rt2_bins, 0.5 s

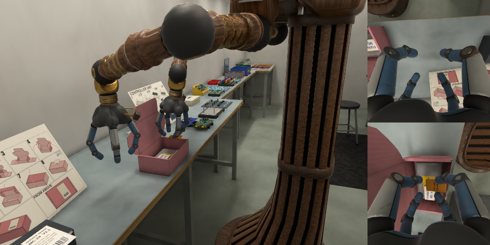R 467 173 935, 17 0 -99, -75 65 -13, 52, tips 0 -35 179, 36 0 178, 0 36 179, -36 0 179. L 487 542 985, -1 0 -100, -71 70 0, 84, tips 0 52 179, 52 0 179, 0 -52 179, -52 0 179. Base. Camera -125 1203 1362, 43 -85 -31, -90 -44 -4

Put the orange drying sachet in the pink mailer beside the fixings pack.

0 128 132 128 128 128 128 207 128 128 128 128 128 128 128 128 128 128 128 128 128 127 128 128 128 128 145 128 128 128 128 128 128 128 128 128 128 128 128 128 128 128
